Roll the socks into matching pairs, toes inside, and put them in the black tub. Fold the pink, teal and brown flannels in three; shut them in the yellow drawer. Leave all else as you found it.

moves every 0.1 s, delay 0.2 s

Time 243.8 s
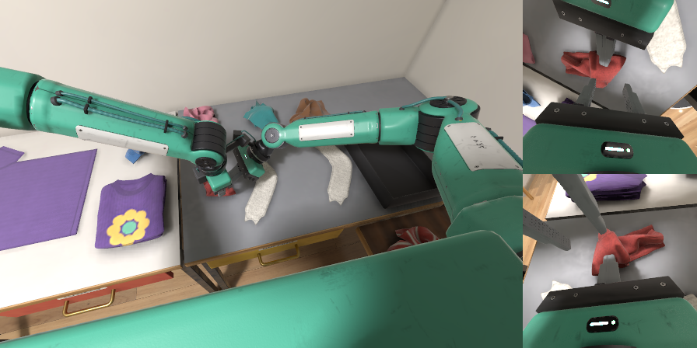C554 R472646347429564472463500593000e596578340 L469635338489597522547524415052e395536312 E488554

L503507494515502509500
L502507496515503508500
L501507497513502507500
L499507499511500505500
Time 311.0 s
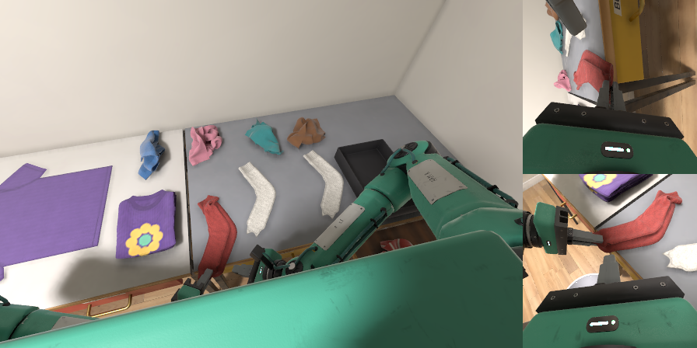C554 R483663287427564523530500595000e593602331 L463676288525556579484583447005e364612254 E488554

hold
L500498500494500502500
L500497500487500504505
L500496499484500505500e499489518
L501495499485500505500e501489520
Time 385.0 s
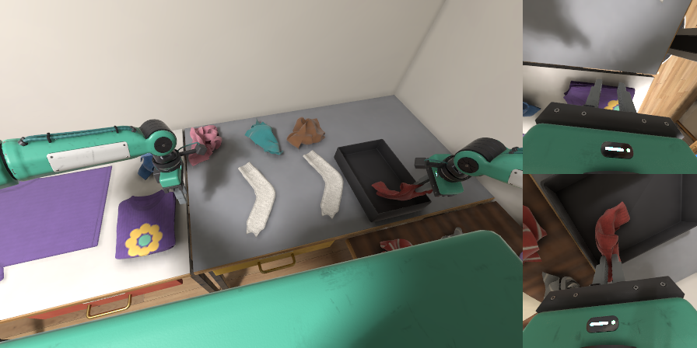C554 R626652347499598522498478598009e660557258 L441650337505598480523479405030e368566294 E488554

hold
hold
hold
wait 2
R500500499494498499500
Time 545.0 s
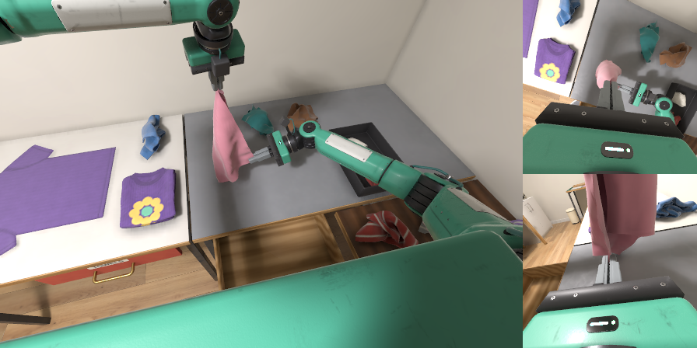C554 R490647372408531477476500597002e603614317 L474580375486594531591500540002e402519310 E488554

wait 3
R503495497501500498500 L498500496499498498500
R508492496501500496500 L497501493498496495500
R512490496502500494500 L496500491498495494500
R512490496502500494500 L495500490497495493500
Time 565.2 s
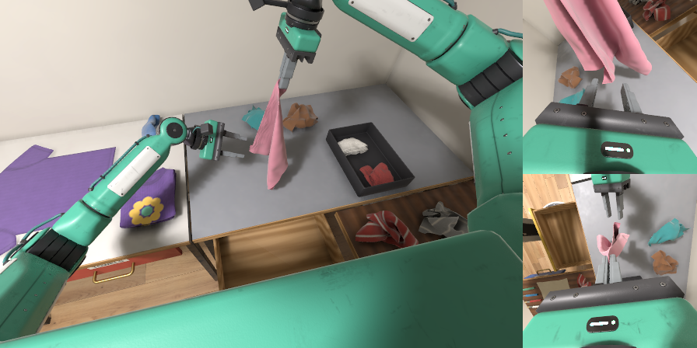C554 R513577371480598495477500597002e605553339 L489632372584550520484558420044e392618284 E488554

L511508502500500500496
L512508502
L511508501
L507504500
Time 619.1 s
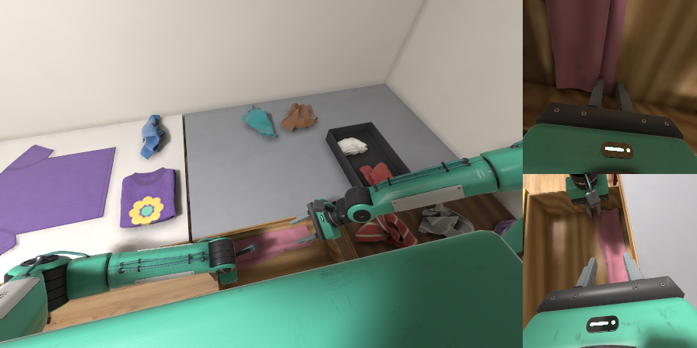C554 R526667316432573494477486596050e637570312 L474705297499600505523505403024e388625272 E488554

hold
L499501499499500499500
hold
L500502498500500500496
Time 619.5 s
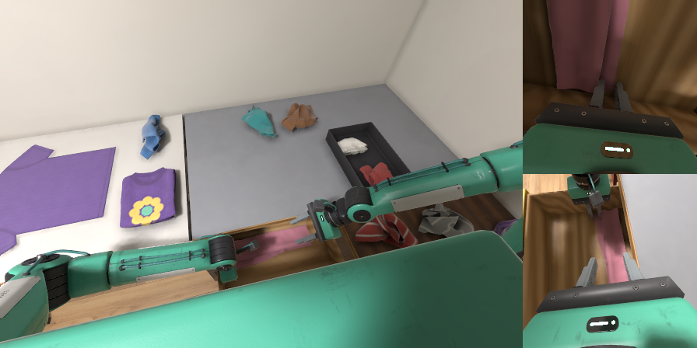C554 R526667316432573494477486596050e637570312 L474705297499600502523502403020e388625273 E488554

hold
L499502498500500500494
hold
hold
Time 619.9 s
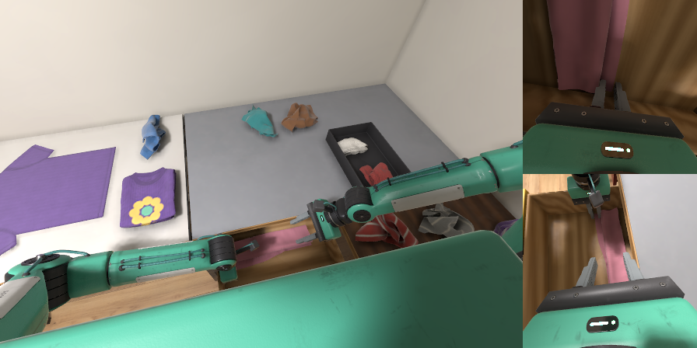C554 R526667316432573494477486596050e637569312 L475705297500600502523502403016e388625273 E488554

hold
L499502498500500500496
hold
hold
L499502499
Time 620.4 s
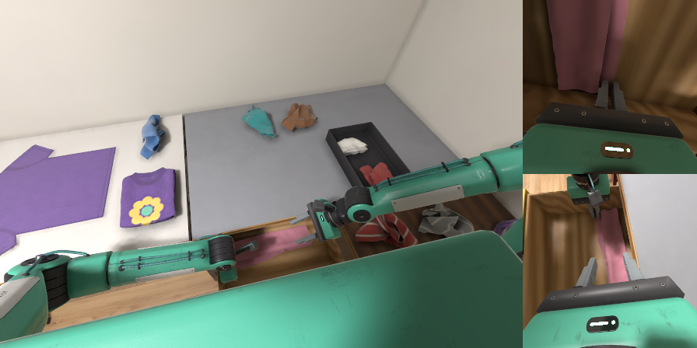C554 R526667316432573494477486596050e637570312 L475705297500600502523502403007e388625273 E488554

L499502499499500500497
hold
hold
hold
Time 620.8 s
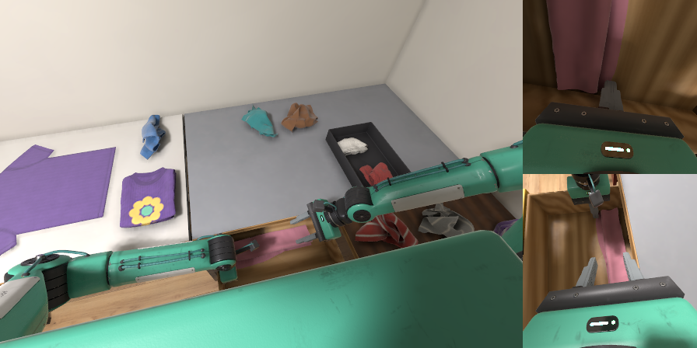C554 R526667316432573494477486596050e637569312 L475705297500600502523502403000e388625273 E488554

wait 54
L499498498
L500493497
L501490497
L501489497
L501489497
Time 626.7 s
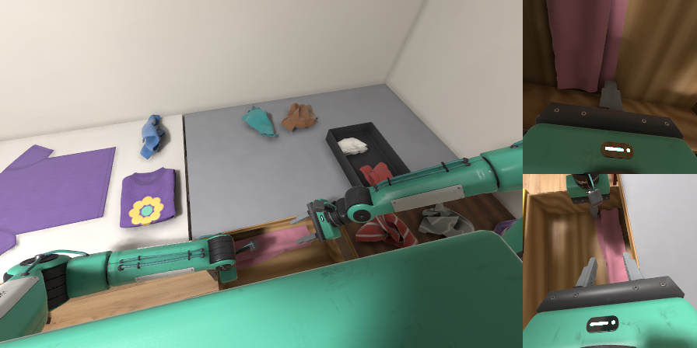C554 R526667316432573494477486596050e637569312 L475704296500600501523501403000e388625273 E488554

L501490497
L500493498
hold
hold
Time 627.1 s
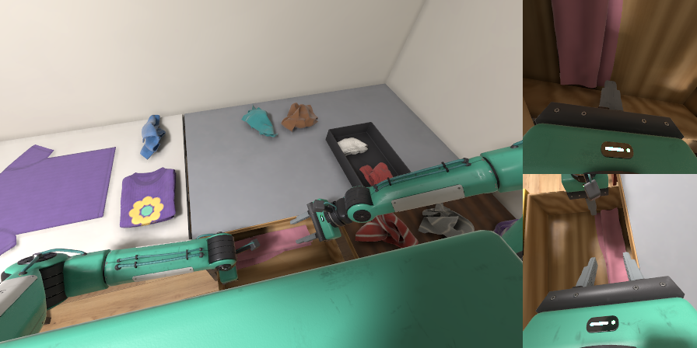C554 R526667316432573494477486596050e637569312 L475700296500600501523501403000e387624273 E488554

L500500499
hold
hold
hold
L500500499
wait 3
L499500503500500500509
L499501506499500500514
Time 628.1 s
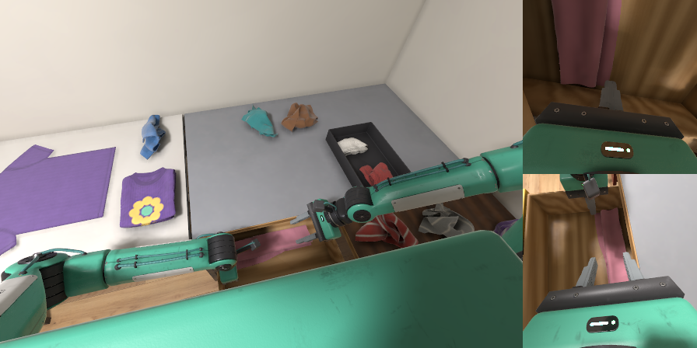C554 R527667316432573494477486596050e637569312 L476699295500600501523501403000e387624273 E488554

L499502506
L500503504499500499500
L500505502
L499507500
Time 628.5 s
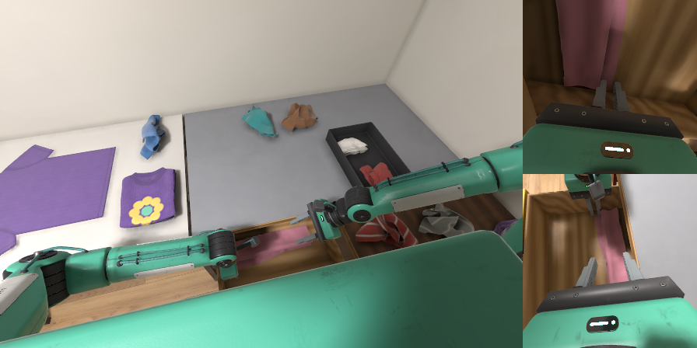C554 R527667316432573494477486596050e637569312 L475700297500600500523500403014e388624274 E488554

L499508499
L499507499500500500503
L500504500
L500501501500500500504
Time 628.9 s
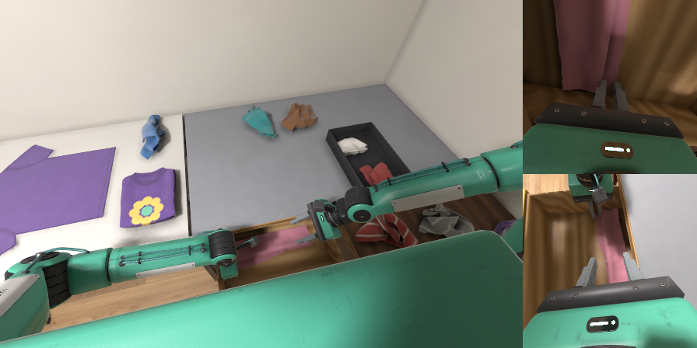C554 R527667316432573494477486596050e637569312 L475703298501600500523499403014e388624274 E488554

L499500502
L499499502500500500504
L499500501
L499500501
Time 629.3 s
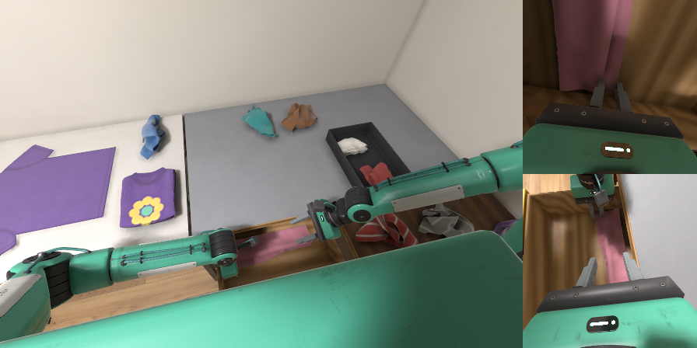C554 R527667316432573494477486596050e637569312 L475704299500600499523499403024e389625274 E488554

L499501500
L499501500
L499503499
L500503499
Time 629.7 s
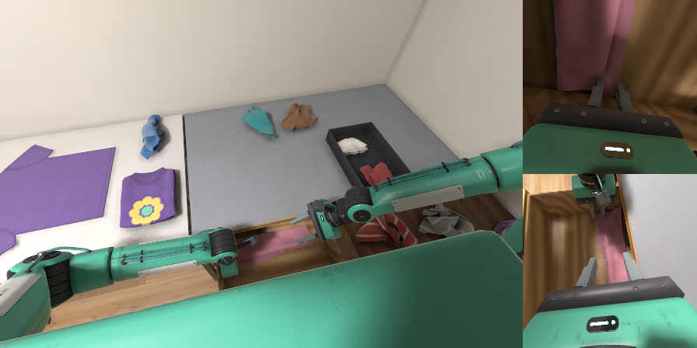C554 R527667316432573494477486596050e637569312 L475704300500600499523499403024e389625274 E488554

hold
L499503499
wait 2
L499500499501500500500e500498502
L499498499503500501495e499497502
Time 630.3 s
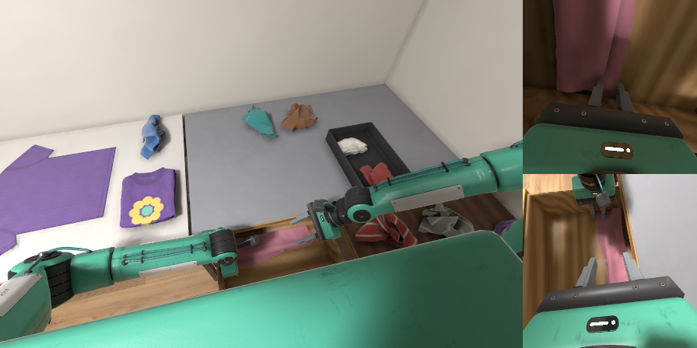C554 R526667316432573494477486596050e637570312 L475705300500600500523500403024e389625274 E488554

L499498500503500500496
L500498500501500500497
L499499500500500500497
L499499501
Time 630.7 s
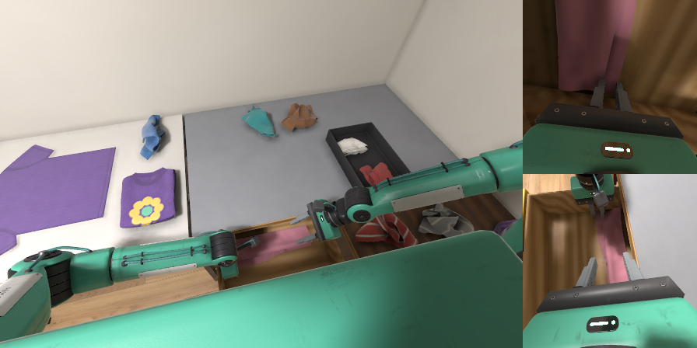C554 R526667316432573494477486596050e637570312 L475705300499600503523503403020e389624274 E488554

L499500501
L500501500
L500502499
L499503499
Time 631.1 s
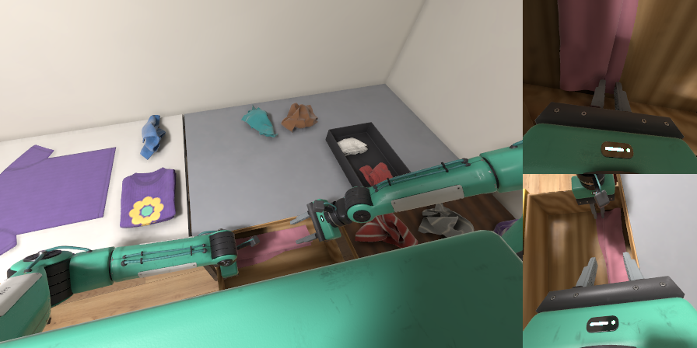C554 R526667316432573494477486596050e637570312 L475704300499600503523503403017e389624275 E488554

L499503499
hold
hold
L499502499500500500495
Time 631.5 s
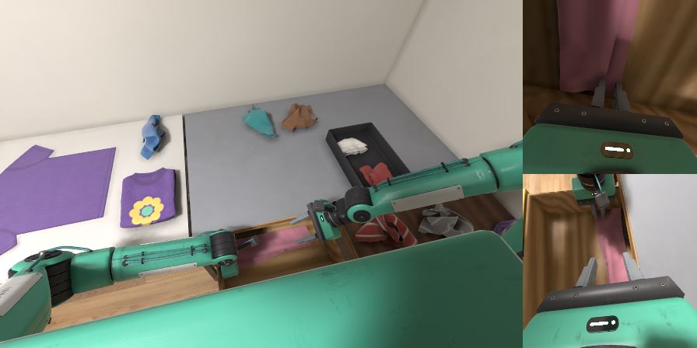C554 R526667316432573494477486596050e637570313 L475705301499600503523503403017e389624275 E488554

hold
hold
hold
L499503498500500500497
hold
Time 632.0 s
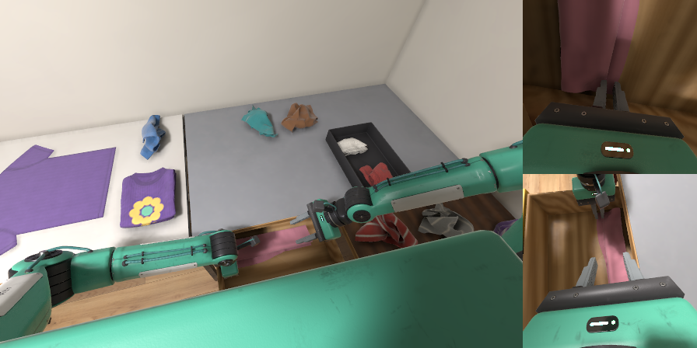C554 R526667316432573494477486596050e637570312 L475705301499600503523503403013e389624275 E488554

hold
hold
L499502498499500500497
hold
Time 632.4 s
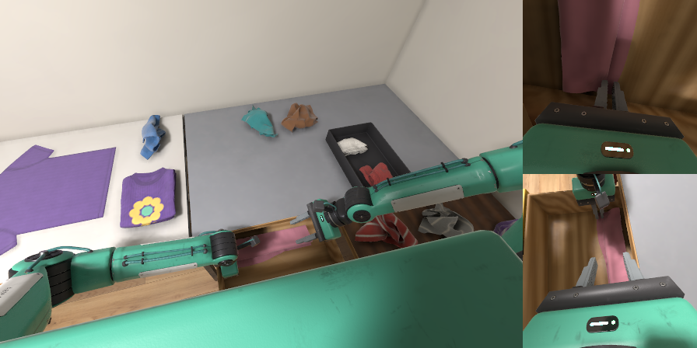C554 R526667316432573494477486596050e637570312 L475705301499600504523504403010e389624275 E488554

L500503498499500499505
hold
L499503498500500500497
hold
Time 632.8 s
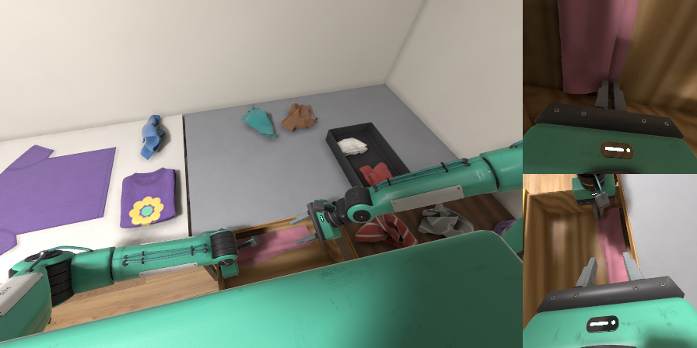C554 R526667316432573494477486596050e637570312 L475705301499600503523503403008e389624275 E488554

L499503498500500500505
hold
hold
hold
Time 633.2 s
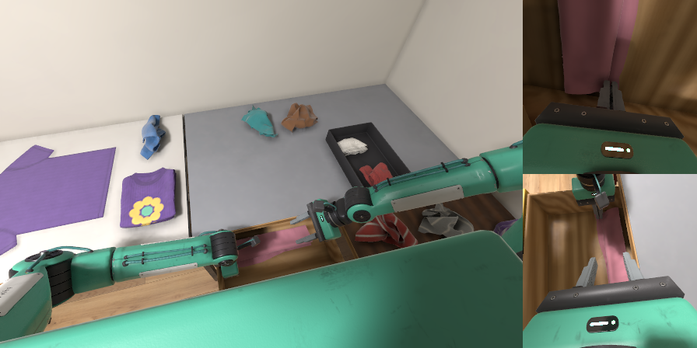C554 R526667316432573494477486596050e637570312 L475705301499600503523504403003e389625275 E488554

L499503498499500500497
hold
L499503498
hold
hold
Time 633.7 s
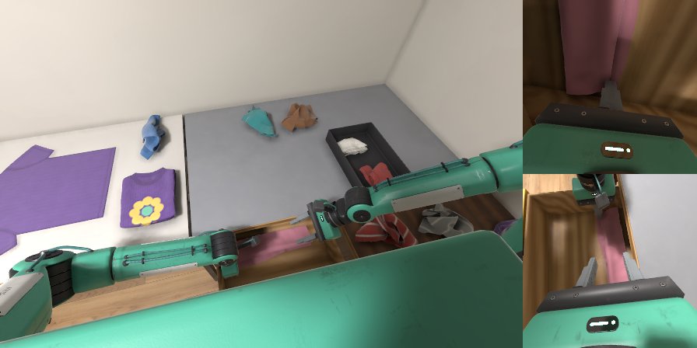C554 R526667316432573494477486596050e637570312 L475705301499600503523503403000e390625275 E488554

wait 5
L499497498500500499510
L499491498500500499508
L500488499
L502488499500500500507
L503490501499500500500
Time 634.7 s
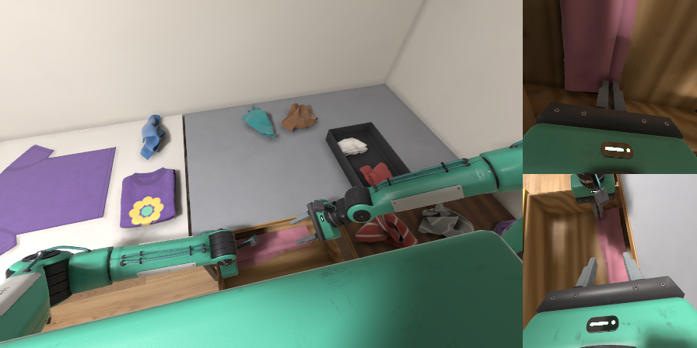C554 R527667316432573494477486596050e637570312 L475703300500600503523503403006e389624274 E488554

L504492502499500500506
L505493504499500500500
L507494505499500500507
L509496507499500500500
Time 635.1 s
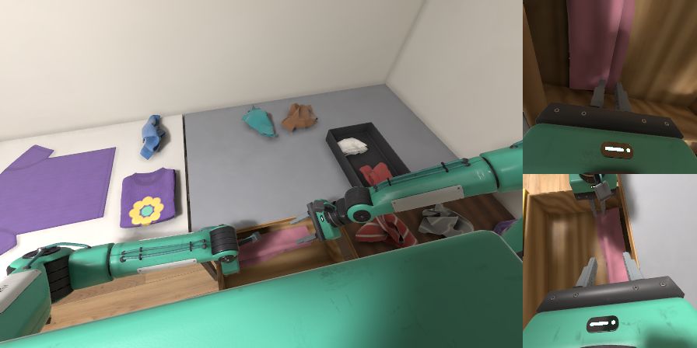C554 R526667316432573494477486596050e637570312 L477699301500600502523502403019e389623276 E488554

L510497508499500499500
L506498505
hold
L499499499500500500500
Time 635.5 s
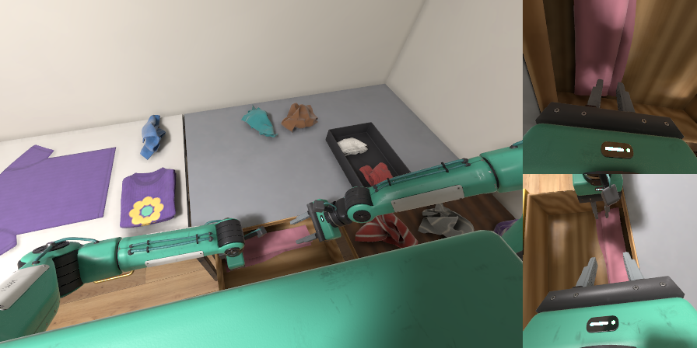C554 R526667316432573494477486596050e637570312 L480697304500600500523500403026e393623279 E488554

hold
R500501499500500499496
R504508501500501493500 L500500500
R509516503501501487494
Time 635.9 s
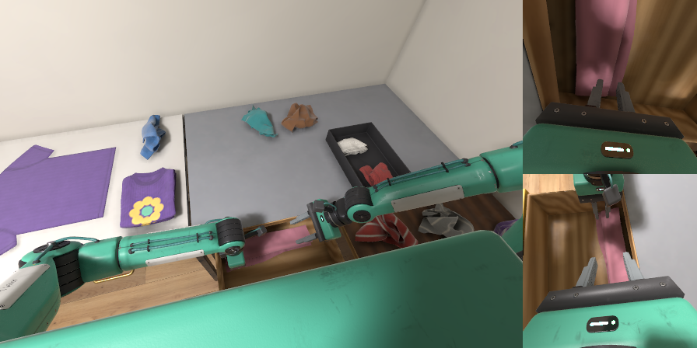C554 R527667316432574494477486596050e637570312 L480697305500600500523500403026e393623279 E488554

R511520504502501484500 L499500500
R511520504501501483496
R510519504501502483500 L498500500
R510519503501502483496 L498501500
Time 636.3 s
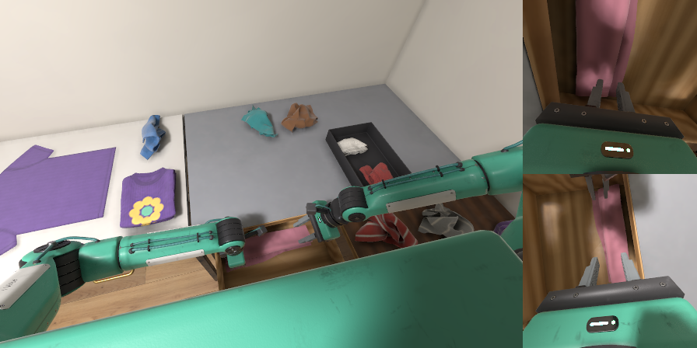C554 R530673317445583496476489596042e636573313 L480697305500600500523500403026e393623279 E488554

R509518503501501483500
R508518503501501483496 L499501499
R506517502501501483500 L499501499
R505517501502501483496 L499502499
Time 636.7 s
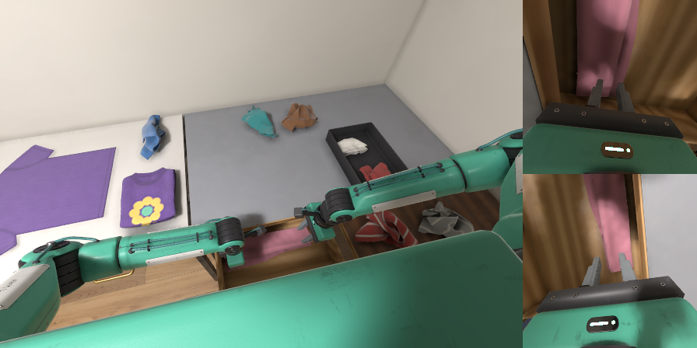C554 R535683319470595498475494597030e630578318 L480698305500600500523500403026e393623279 E488554

R503517500502501483500
R502516500501501484500 L500501500
R501516500500501490500 L500502500
R500516500 L499504500
